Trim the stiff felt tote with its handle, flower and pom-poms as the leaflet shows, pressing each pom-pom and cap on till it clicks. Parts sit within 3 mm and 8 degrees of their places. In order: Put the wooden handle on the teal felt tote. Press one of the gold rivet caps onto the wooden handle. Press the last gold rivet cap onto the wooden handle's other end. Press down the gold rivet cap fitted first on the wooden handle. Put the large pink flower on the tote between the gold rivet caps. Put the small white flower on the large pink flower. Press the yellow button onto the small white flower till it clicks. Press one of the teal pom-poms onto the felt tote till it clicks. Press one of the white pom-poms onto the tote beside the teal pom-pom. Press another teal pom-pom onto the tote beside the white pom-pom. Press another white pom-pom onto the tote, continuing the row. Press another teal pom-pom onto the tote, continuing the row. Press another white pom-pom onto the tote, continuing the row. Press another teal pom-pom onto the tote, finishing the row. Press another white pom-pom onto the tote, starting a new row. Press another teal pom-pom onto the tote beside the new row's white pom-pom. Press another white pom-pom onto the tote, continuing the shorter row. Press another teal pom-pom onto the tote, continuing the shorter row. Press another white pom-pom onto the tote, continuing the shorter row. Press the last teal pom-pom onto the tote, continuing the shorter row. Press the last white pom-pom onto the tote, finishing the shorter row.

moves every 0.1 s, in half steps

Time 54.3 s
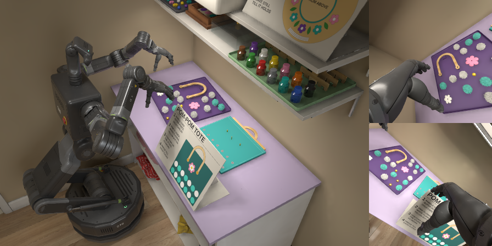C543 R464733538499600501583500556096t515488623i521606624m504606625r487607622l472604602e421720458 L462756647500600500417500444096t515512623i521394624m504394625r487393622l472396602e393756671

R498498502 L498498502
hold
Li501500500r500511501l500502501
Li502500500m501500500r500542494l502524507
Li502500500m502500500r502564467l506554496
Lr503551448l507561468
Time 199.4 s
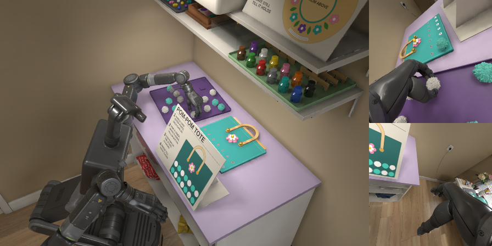C543 R461755405500600500600500495096t515488623i521606624m504606625r487607622l472604602e387750364 L505807599500600500431500573028t515474624i524432625m506431625r490460563l479461557e417776632

Lt503466487l501499498
Lm500518493r500500497l500499498
Lt503467487r500500497l500500498
Lt503468488i498516495m499516494l500500498
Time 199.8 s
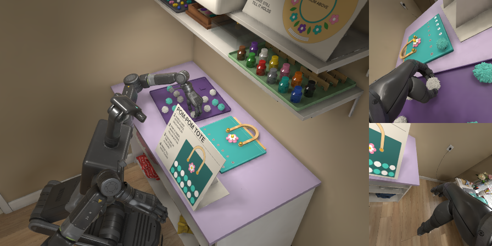C543 R461755405500600500600500495096t515488623i521606624m504606625r487607622l472604602e387750364 L505807599500600500431500573027t515474624i524432625m506431625r490460559l479460554e417776632

L500484500t503471490i498515496m499515495r500499497l500499498
L499456499t503472490i498514496l500499498
L501434489500506500500m500514495
L504430469500516500500t503473491r499499499l500499499
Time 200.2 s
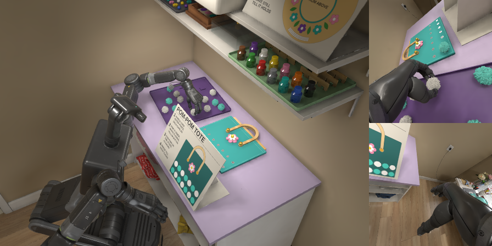C543 R461755405500600500600500495096t515488623i521606624m504606625r487607622l472604602e387750364 L505800599500600500432500573028t515474624i524432625m506431625r490459557l479459552e419776632

L508444449501526501500t503474491i498513496
L512468435501534501500r499498499
L512488430500538500500e557488492
L512498427500540500500e553486490
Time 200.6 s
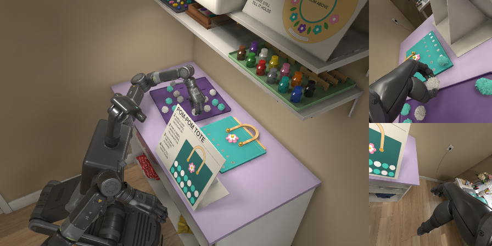C543 R461755405500600500600500495096t515488623i521606624m504606625r487607622l472604602e387750364 L507793589500600500446500584028t515474624i524432625m506431625r490458556l478458551e430774630

L509498427500542500500
L509498427500542500500
L512498427500540500500t502473491i497514496
L512498427499540501500
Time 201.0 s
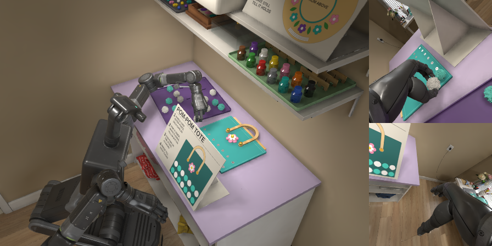C543 R461755405500600500600500495096t515488623i521606624m504606625r487607622l472604602e387750364 L510793573500600501475499597028t515474624i524432625m506431625r490457556l478458551e442772627

L512498427499540501500
L509498427499540499500e561486469
L509498432499536499500
L507498442499532499500
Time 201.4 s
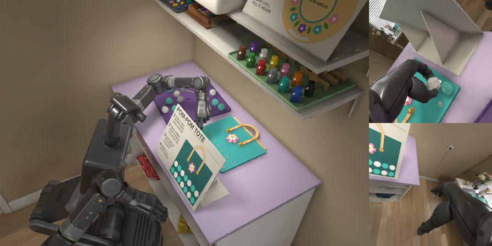C543 R461755405500600500600500495096t515488623i521606624m504606625r487607622l472604602e387750364 L512793559500600500501500600028t515474624i523432625m506431625r490457556l478458551e454770621

L505498461500522500500
hold
L499498496
hold
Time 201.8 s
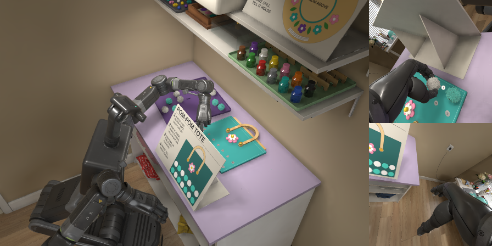C543 R461755405500600501600500495096t515488623i521606624m504606625r487607622l472604602e387750364 L513793554500600500511500599028t515474624i523432625m506431625r490457556l478458551e459769618

hold
L497520503
L497542503
L497552503
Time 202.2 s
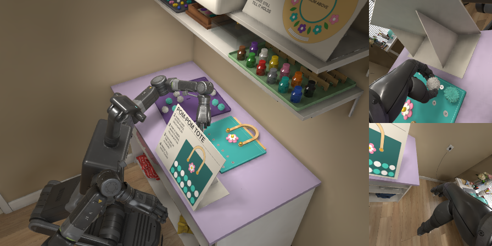C543 R461755405500600501600500495096t515488623i521606624m504606625r487607622l472604602e387750364 L513797554500600500511500599028t515474624i523432625m506431625r490457556l478458551e458771618

L497546503
L497536500
L497528500
L499524501
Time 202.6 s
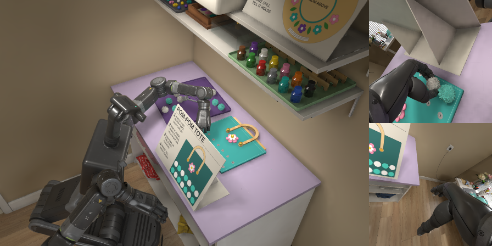C543 R461755405500600501600500495096t515488623i521606624m504606625r487607622l472604602e387750364 L513804554500600500511500599028t515475624i523432625m506431625r490457556l478458551e457773619

L499528501t502471490i498515496
L499528501t503469488i498516495m500516494
Lt503466487i498517495m500517494
L500526503t504465487
Li498517495
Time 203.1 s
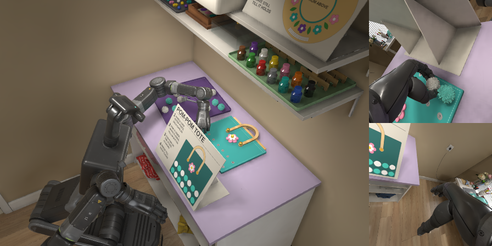C543 R461755404500600501600500495096t515488623i521606624m504606625r487607622l472604602e387750364 L513805554501600499511500599028t515475624i524433625m506432625r490457556l478458551e457774620

hold
L500518503
L500506503
L500496503
L500488503e501488499
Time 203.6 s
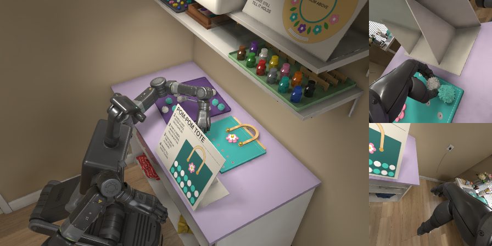C543 R461755405500600501600500495096t515488623i521606624m504606625r487607622l472604602e387750364 L513804554500600500511500599028t516474624i524432625m506431625r490457556l478458551e457774619

L499484501
Lt503468488i498517495m499517493
Lt502470489i498516495m499516493
Lt502472490i498514496m500515494
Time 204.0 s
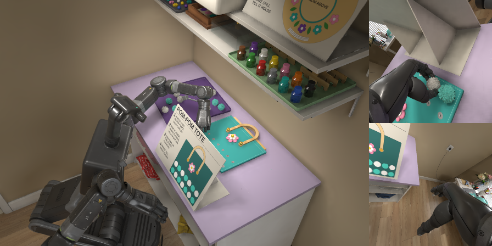C543 R461755405500600500600500495096t515488623i521606624m504606625r487607622l472604602e387750364 L513803554500600500511500599028t515474624i524432625m506432625r490457556l478458551e457772619

L497494500t502474491m500514495
L497496500t501480494i498510497m500510496
L497502500t500493499i499504499m499504499
L497508500t500501500i500499500m499500500
L499508501m500499500
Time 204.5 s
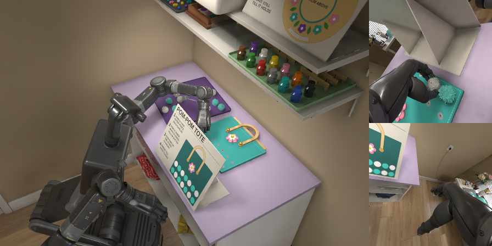C543 R461755405500600501600500495096t515488623i521606624m504606625r487607622l472604602e387750364 L513804554500600500511500599030t515476625i524431625m505431626r490457556l478458551e457773619

Lt500501500i500498500m500498500
Lt500502500i500497500m500497500
Lt500506500i500494500m500494500r500501501l500501501
Lm501495500r500501502l500500503
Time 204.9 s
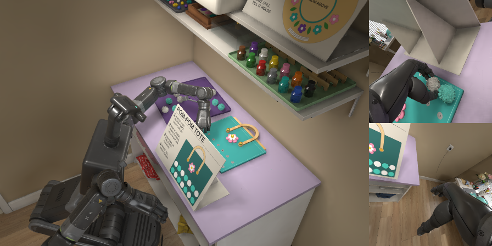C543 R461755405500600501600500495096t515488623i521606624m504606625r487607622l472604602e387750364 L513805554500600500511500599039t515480625i524427625m505426626r490458556l478459552e457773619

Lt500502500i500498500m501498500r500502506l500501504
L497494500t500501500i500499500m501499500r500501504l501503504
L494474503t500501500i500499500m500499500l501502505
L487456509500498500500r501502503
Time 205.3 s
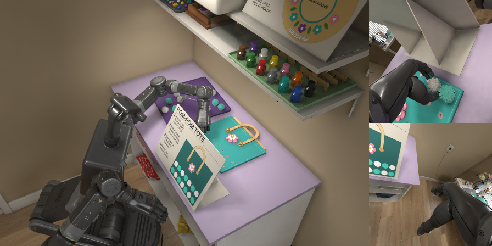C543 R461755405500600501600500495096t515488623i521606624m504606625r487607622l472604602e387750364 L512802555500600500511500599043t515482625i524425625m506424626r490459561l478461557e457773619

L465460529500490500500r501502503
L439478552500484500500r500501503l500500502
L423492567500480500500
L420498570500478500500r500499501
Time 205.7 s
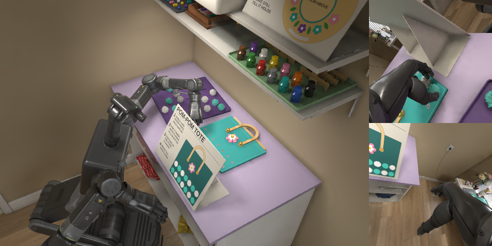C543 R461755405500600501600500495096t515488623i521606624m504606625r487607622l472604602e387750364 L503798563500600500502500600044t515483625i524424625m506424626r490461564l478461559e445773626

L419500568500478500500r500499501
L419498568500478500500r500499501l501500500
L420498567500478503500
L423498567500478503500r500500501
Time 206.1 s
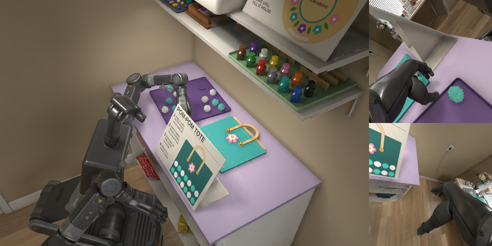C543 R461755405500600501600500495096t515488623i521606624m504606625r487607622l472604602e387750364 L486798578500600500485500599044t515483625i524424625m506424626r490460566l479461560e422775632

L433498557500482500500e406518504
L448498544500486500500
L472500523
L490498509
